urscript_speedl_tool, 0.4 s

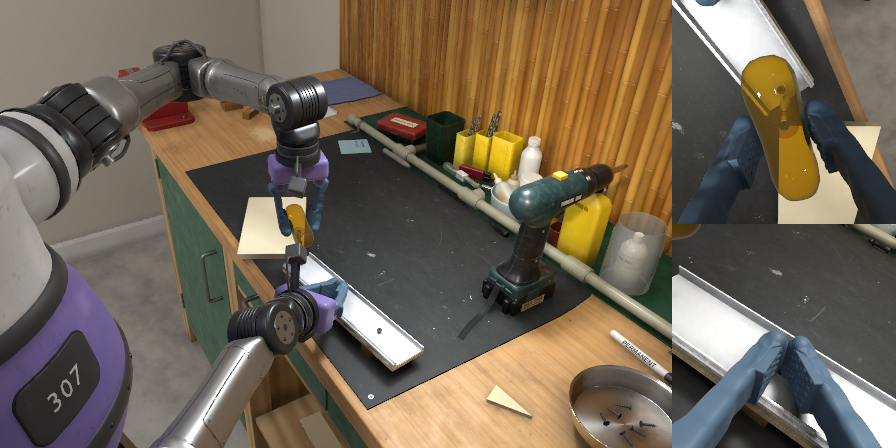R -1 607 728, 45 36 82, 88 -1 -48, 0. L -62 538 815, -2 100 -1, -96 -2 -29, 30. Camera 1513, 0 55 83, 100 0 0

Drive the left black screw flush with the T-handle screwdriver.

speedl(in_tool([0.000, 0.000, 0.000, 0.00, 0.00, 0.00]), a=5) # right
rq_move(255) # right
speedl(in_tool([0.002, 0.003, 0.002, -0.02, -0.06, 2.11]), a=5) # left
rq_move(252) # left
